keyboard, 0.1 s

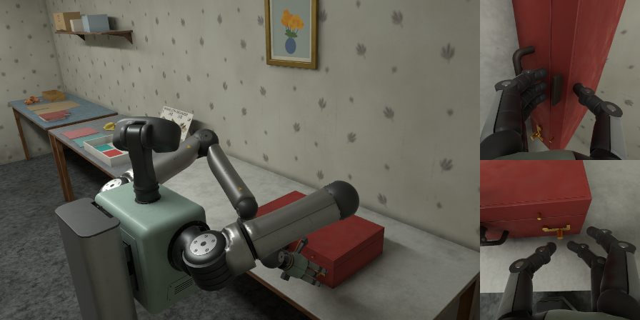R 190 860 1123, 58 64 50, 65 2 -76, 16, tips 0 -15 146, 23 50 148, 0 19 148, -23 50 148. L 125 840 1304, 60 61 52, 48 -79 38, 42, tips 0 31 145, 23 -28 147, 0 -29 147, -23 -29 146. Base. Camera 949, -2 36 93, 100 6 0

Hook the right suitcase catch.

R> f1 x10 index 0 2 0 ring 0 2 0 L> x15
